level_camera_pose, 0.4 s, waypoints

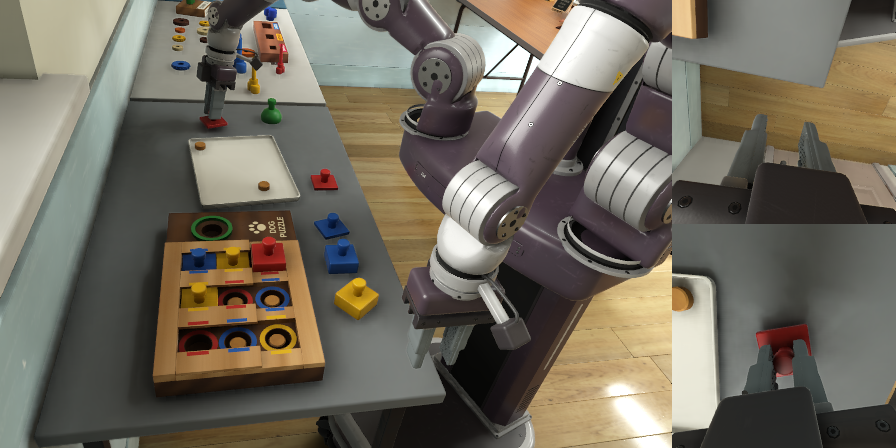R -236 562 1154, -14 98 -10, -55 1 83, 20. L 176 482 401, 0 100 0, 98 0 20, 33. Base. Camera 603, 7 60 80, 99 -12 0
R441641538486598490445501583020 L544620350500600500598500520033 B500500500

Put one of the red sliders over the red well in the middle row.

R444623531487598489440501580010
